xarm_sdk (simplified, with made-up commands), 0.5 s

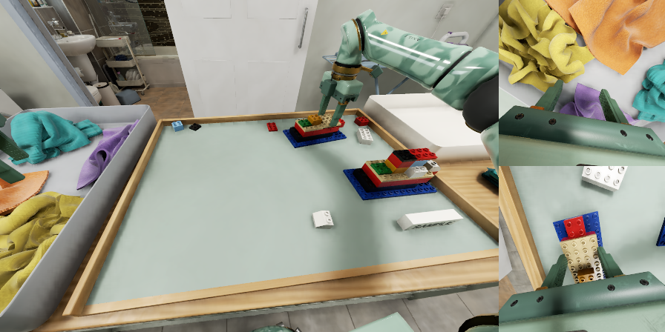R 626 -386 78, 0 0 -100, -100 -2 0, 57. L 557 378 116, 0 0 -100, 91 41 0, 69. Base. Head -14 46. Camera 215 -18 354, 67 -17 -72, -25 -97 0
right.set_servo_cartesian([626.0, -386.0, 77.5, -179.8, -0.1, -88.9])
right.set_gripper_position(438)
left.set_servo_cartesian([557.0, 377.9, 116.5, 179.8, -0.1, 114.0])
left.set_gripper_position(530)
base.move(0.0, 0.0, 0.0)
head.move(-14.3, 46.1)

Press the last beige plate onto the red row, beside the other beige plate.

right.set_servo_cartesian([628.4, -387.9, 72.7, -180.7, 0.1, -88.9])
right.set_gripper_position(360)
left.set_servo_cartesian([560.1, 376.6, 115.4, 179.9, -0.2, 114.0])
base.move(-0.2, 0.2, 0.0)
